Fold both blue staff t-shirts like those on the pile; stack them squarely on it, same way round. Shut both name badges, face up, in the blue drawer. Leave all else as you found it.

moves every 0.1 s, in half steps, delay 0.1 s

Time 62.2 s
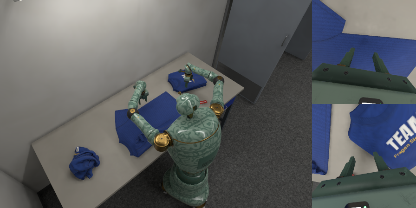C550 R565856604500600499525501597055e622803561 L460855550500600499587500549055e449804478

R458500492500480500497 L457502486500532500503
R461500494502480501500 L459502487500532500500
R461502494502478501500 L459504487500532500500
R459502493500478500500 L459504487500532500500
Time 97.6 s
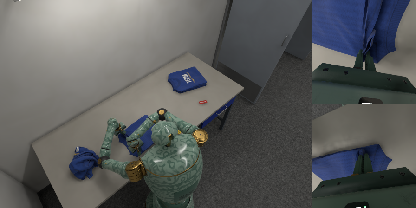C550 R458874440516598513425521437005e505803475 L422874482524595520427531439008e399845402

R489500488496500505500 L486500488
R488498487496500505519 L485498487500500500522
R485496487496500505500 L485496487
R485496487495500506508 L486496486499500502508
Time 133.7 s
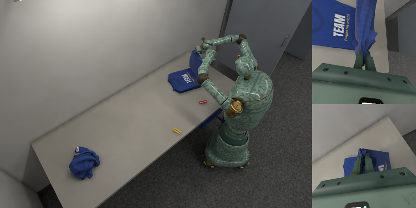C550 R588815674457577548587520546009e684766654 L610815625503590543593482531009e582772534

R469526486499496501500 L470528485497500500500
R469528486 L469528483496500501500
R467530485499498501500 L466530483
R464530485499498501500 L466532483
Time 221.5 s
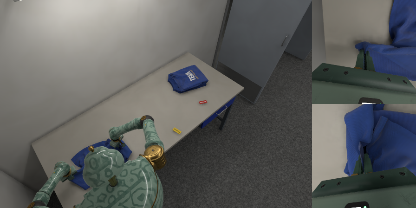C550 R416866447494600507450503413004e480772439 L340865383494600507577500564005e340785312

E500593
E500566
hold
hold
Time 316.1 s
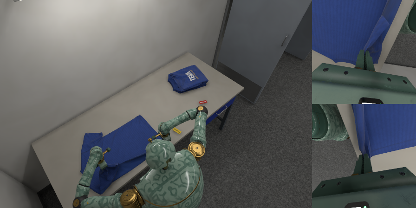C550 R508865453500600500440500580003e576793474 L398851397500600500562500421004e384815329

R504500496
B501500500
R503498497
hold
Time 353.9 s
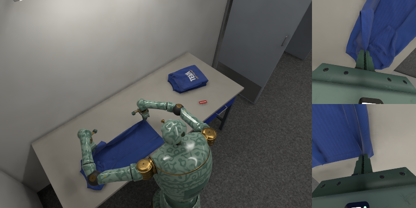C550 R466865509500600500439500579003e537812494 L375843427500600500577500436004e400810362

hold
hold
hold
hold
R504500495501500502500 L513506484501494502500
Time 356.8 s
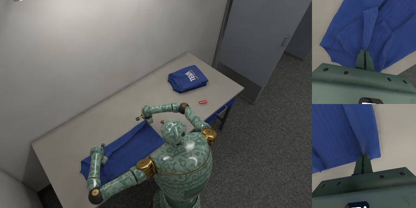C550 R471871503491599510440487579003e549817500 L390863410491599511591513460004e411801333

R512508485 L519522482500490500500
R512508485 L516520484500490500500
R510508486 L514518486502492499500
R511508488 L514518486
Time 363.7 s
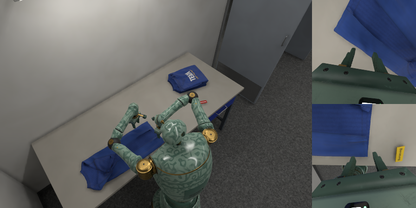C550 R502860467500600500561500579054e562787503 L454853490500600499449500414054e422820429

R508502490500522500500 L544514547503532501500e548508542
R508502490500522500500 L546516546503532501500
R507502493500520500500 L547518545500530500500
R507502493500520500500 L546520544500530500500
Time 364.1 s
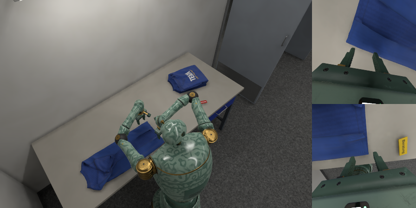C550 R504860465500600500573500569054e562785503 L464857500500600499430499428054e434823438

R506502494500520500500 L544518540503528501500
R505500497500512500500 L528512524503518501500
hold
hold
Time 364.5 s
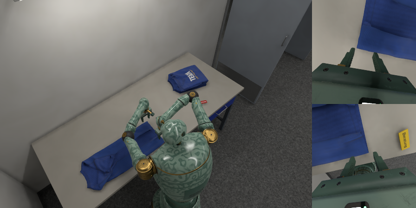C550 R505861464500600500579500561054e562784503 L470860506500600499421499439054e442825442

R499500498500500500500
hold
hold
R498520497498500501500 L503522501498500501500
R495540496496500505500 L504544502498500504500
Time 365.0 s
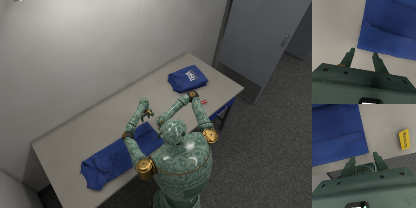C550 R505861464500600500579500561054e561785503 L470860506500600500421500439054e443826442

R493546497496500505500 L507552503496500505500
R495542496496500505500 L504546502496500505500
R497538495496500505500 L503540501496500505500
R498534497496500505500 L502536499498500504500
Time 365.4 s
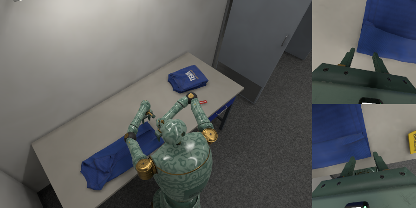C550 R503871463497600497579505561054e561793505 L470871507496600497421495439054e447831443

R500528500 L502532499499500503500
R500524500 L500526500
R501522497 L502520499
R501518497 L502516499
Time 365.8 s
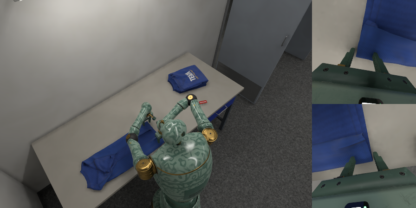C550 R503877463495600495579507561054e561798505 L471877507495600496421493439054e449834442

hold
R500502500
hold
hold
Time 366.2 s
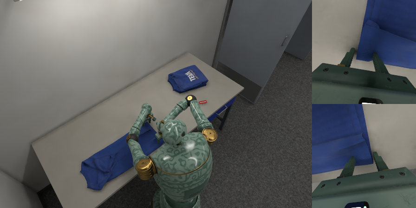C550 R503879463495600495579507561054e561799505 L471879507495600496421493439054e449835442

hold
hold
R502500499 L499502498
R502504499
L502502499
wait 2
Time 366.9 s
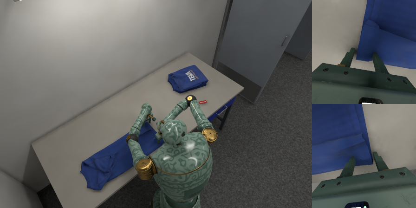C550 R503880463495600495579507561054e561799506 L471879507495600496421493439054e449835442

R500500500
hold
R500502500
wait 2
R498502497500500500492 L498502497500500500492
R495502496500500500486 L495502496500500500486e501510497
R494502494 L494502494
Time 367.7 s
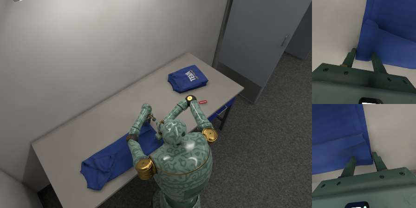C550 R502880463495600495579507561040e560800505 L470879506494600496421493439040e449836441

R495504496500500500492 L495502496500500500492
R494504494 L494502494
R494504494502500499494 L494502494499500498495
R494504494 L494504494
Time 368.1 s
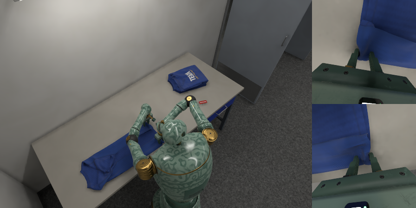C550 R501880462494600495579507561026e559799505 L469879506495600496421493439027e448836441

R494504494500500500494 L492504496500500500493
R494504494 L491504494
R495504496500500500493 L492504496500500500494
R494504494 L494504494
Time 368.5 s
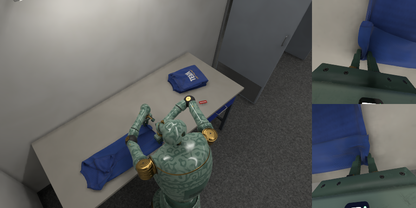C550 R500880461494600496579507561014e557799504 L468879505495600496421493439015e446837440

R494506494499500498495 L494504494500500500494
R494506494 L491504494
R494506494 L491506494
hold
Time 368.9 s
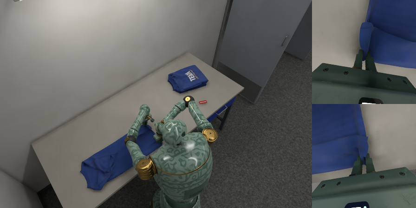C550 R499880460495600495579507561011e556799504 L467879504495600496421493439010e445837439

R498506497500500500497
R499506498500500500494 L496504498500500500495
R499506498500500500495 L496504498500500500495
hold
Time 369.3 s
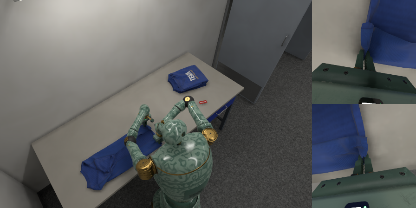C550 R499880460494600496579507561006e556799504 L467879504495600496421493439006e444837439

hold
hold
R499506498500500500490 L499504498500500500490
hold
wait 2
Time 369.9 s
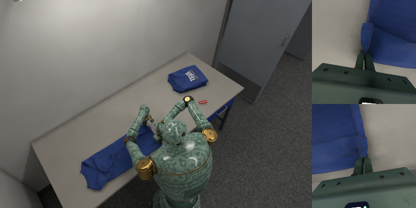C550 R499880460494600496579507561005e556799504 L467879504495600496421493439005e444837439

hold
R495482496501500497500 L495482496
R493458493502500496500e490470492 L491460494501500497500
R492444491502500496500e491462490 L490446492504498495500
R492442488502500496500 L491446490
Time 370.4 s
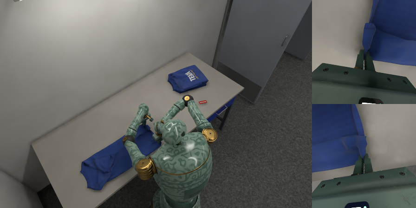C550 R498872459496600497579505561005e554794502 L465872503497600497421496439005e441834438

R487444487502500496500 L488444489503500498500
R483444485503500498500 L482444488
R480446485503500498500 L479444483501500497500
R478446481502500496500 L478446481501500497500
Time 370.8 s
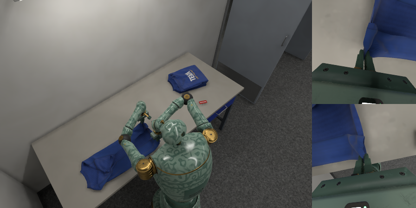C550 R494860456498600499579502561005e551784498 L462860500498600499421498438005e434826437

R475452478 L475452481502500496500e460458484
R473458477502500499500 L472458480
R474466479502500499500 L471464479
R473472477 L472470476
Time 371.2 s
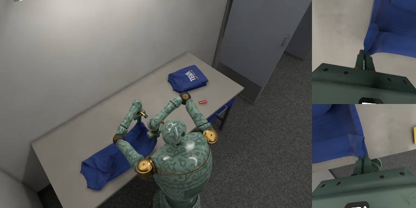C550 R488851452500600500579500561005e545777493 L456851496500600500421500439005e426818433

R472476476 L470476474
R468478474 L468480474
R467484472 L467484472
R469488472 L467486472e469480468
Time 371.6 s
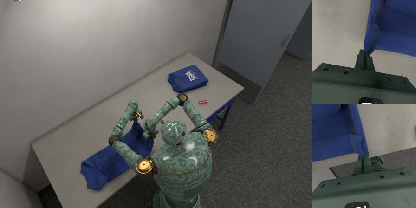C550 R482846446500600500579500561005e539775487 L449846490500600500421500439005e420815428

R482494483 L479492480e480482477
Le493492493
hold
L501500502
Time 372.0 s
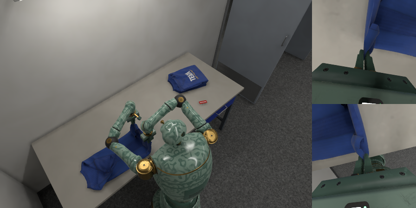C550 R479846444500600500579500561005e537775485 L446846488500600500421500439005e417812425

hold
R501498497
hold
hold
L499500498
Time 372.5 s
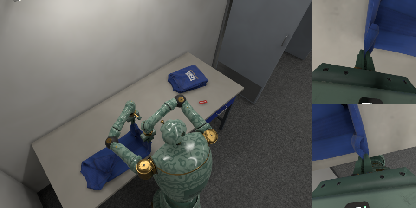C550 R479846444500600500579500561005e537775485 L446846488500600500421500439005e417812425

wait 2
L502498499
hold
B500502500
B499506500
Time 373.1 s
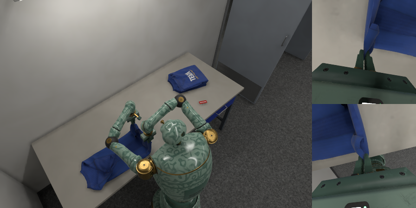C550 R479846444500600500579500561005e537775485 L446846487500600500421500439005e417812425

B498513500
B496521500
B495528500
L498498497502500499500 B494533500
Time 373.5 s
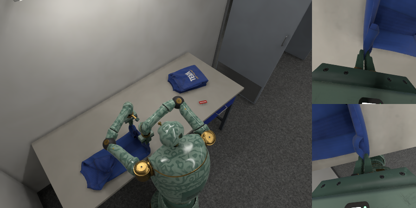C550 R472846439500600500579500561005e530775480 L439846482499600500421499439005e410812419

B494538500
B493543500
B492548500
L499500498 B491551500
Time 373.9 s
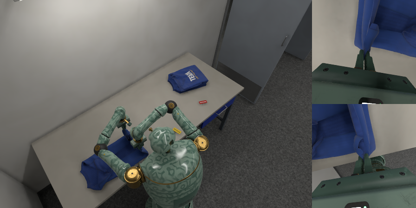C550 R457846428500600500579500561005e515775468 L424846471500600500421500439005e395813408

B491554501
B491555501
B491556500
B491555500
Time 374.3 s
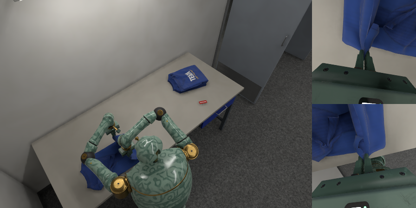C550 R438846413500600500579500561005e496775454 L405846456500600500421500438005e376813393

B491554500
L502498499 B491551500
B492548500
B493544500
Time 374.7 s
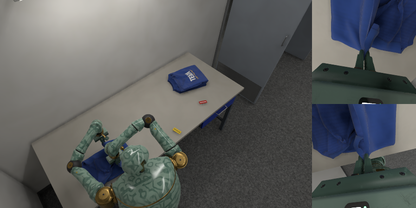C550 R420846399500600500579500561005e478775440 L387846442500600500421500438005e358813379

B493539500
B494534500
B495528500
B497521500
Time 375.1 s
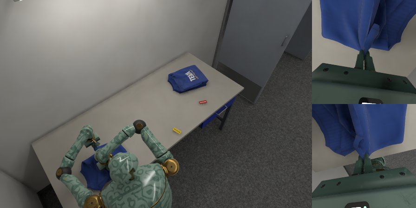C550 R408846389500600500579500561005e466775430 L374845433500600500421500438005e346813370

B498514500
B499508500
hold
hold
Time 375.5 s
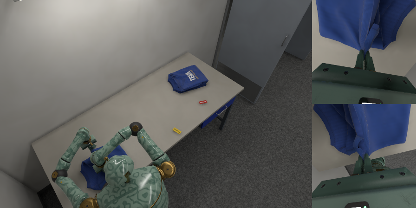C550 R404846387500600500579500561005e462775428 L371846430500600500421500438005e342813367

hold
hold
hold
E499502
E494512
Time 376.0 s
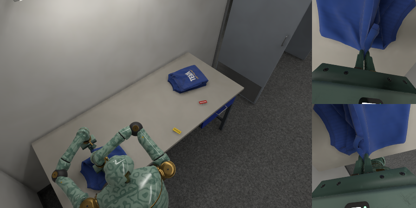C550 R405846387500600500579500561005e462775428 L371846430500600500421500438005e342813367

E488524
E487526
hold
hold
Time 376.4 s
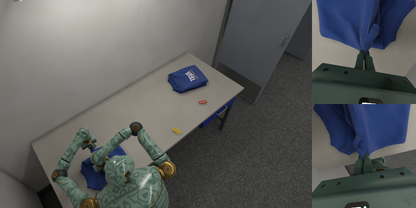C550 R405846387500600500579500561005e462775428 L371846430500600500421500438005e342813367

hold
hold
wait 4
R504498502 L504498502 B500502500
R506498505 L506498505 B499503500
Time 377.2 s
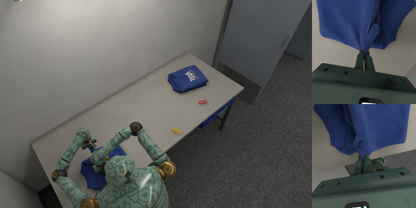C550 R405846387500600500579500561005e462775428 L371846430500600500421500438005e342813368

R508500507 L508500507 B498505500
R510500507 L510498507 B498506501
R513498508 L513498510 B498508501
R515498514 L515498514 B498509500
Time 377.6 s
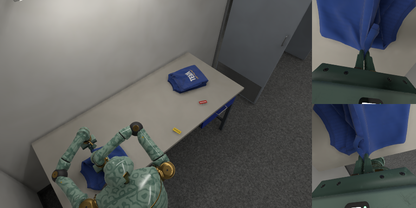C550 R405846387500600500579500561005e462775428 L371845430500600500421500438005e342812368

R518500517 L518500514 B497511500
R520500517 L520498517 B497512501
R522498516 L523498518 B497513501
R522498519 L522498519 B496513501
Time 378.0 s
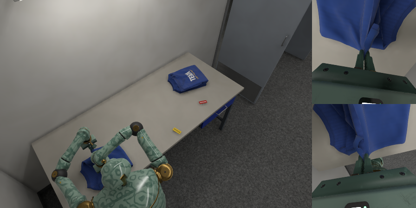C550 R405846387500600500579500562005e463774428 L371845431500600500421500438005e342812368

R523500520 L524500522 B496514501
R526500521 L526498521 B496515501
R525500521 L525498521 B496516501
R527498523502502499500 L527498523502502499500 B496516501
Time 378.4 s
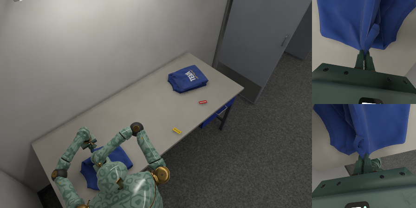C550 R405846388500600500579500562005e464774427 L372846431500600500422500438005e342811368

R527498523 L528498524 B496516501
R525498521 L525498524 B496516500
R525500521 L525498524501500502500 B495515500
R525500521 L525498521 B496515501
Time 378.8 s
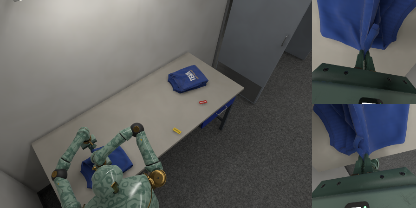C550 R405846387500600500579500561005e465774425 L372846431500600500421500439005e343811367

R525498521 L525498521 B496515501
R521498519499500498500 L523500521 B496514501
R520500517 L521500519 B496513501
R520500517 L522498516 B497512501
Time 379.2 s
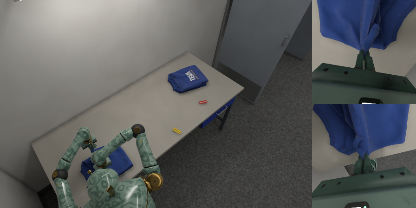C550 R405846387500600500579500561005e466775423 L372846431500600500421500438005e345810366

R518498514 L518498514 B497510500
R514498512500502500500 L515498514 B498509500
R514498509 L514498512 B498508501
R511500509 L511498509 B498507501
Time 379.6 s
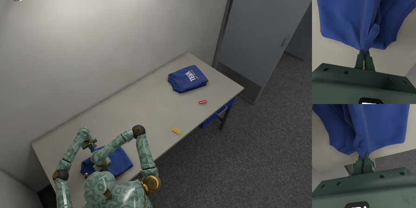C550 R405846388500600500579500561005e467775422 L372845431500600500421500438005e346810366

R508500507e510510507 L506500505 B498505500
R505498504 L507498502 B499503500
R504498502
L501498502
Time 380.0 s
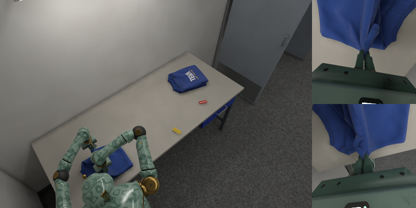C550 R405846387500600500579500561005e467776421 L372846431500600501421500438005e347809365

hold
hold
hold
R498502497 L498500497
R487512489503500498500 L487512489503500498500
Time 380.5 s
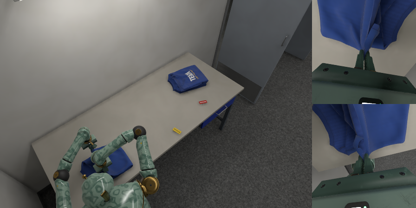C550 R405846388500600500579500561005e467776421 L372846431500600500421500438005e347810365

R476526480504500495500 L476526480504500495500
R471532477505500494500 L468534476504500492500
R472534478506500495500 L471534477504500492500
R476534480506498495500 L475534479504500495500
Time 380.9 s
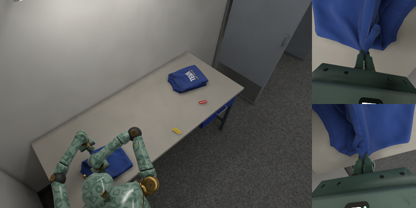C550 R400851384504600503579495561005e456778418 L367851427504600503421505438005e337817360

R476534480505498496500 L476534480504502495500
R478534484504500495500 L478536484505502494500
R481534484505500494500 L481536484505500494500
R484536485506500495500 L482536486505500494500
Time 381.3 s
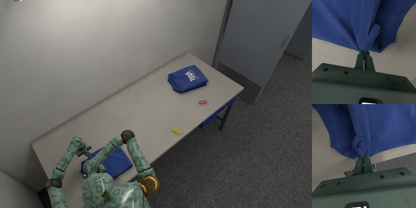C550 R395859380508599506579490561005e446781415 L362859423508599507421510439005e331825354

R484536485506500495500 L482536486505500494500
R485536486505500494500 L485536486505500494500
R487534489504500495500 L487534489504500495500
R492520493 L494520495
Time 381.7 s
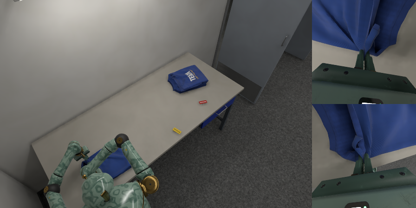C550 R391867377513599511578483560005e437785410 L358867421513599510422516440005e328833348

R500506497 L499506498
hold
hold
hold
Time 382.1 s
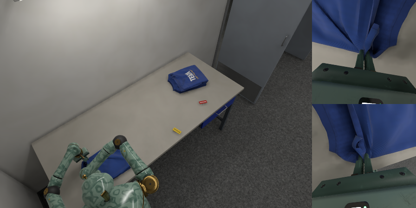C550 R391869377513599511578483560005e437786410 L357869420513599511422517440005e328833348

R500498500502500499500
hold
L502498499502500499500
R500500497
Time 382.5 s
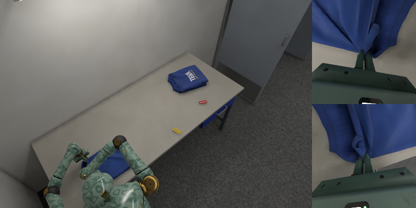C550 R391869377513598511578482560005e437786410 L357869420513598511422517440005e328833348

hold
hold
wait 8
R498506494 L500504497
R493512488 L501510494
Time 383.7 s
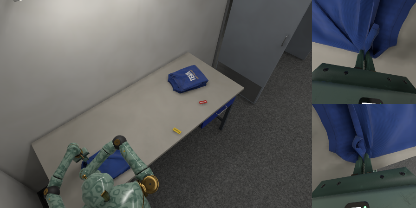C550 R391870377513598511578482560005e436786410 L358870420514598511422518440005e328834347

R491514484 L502514493
R491514484498500501510 L502512493500500500510
R492510486498500504509 L499506491498500504509
R489504488495500506512 L493502490495500506513
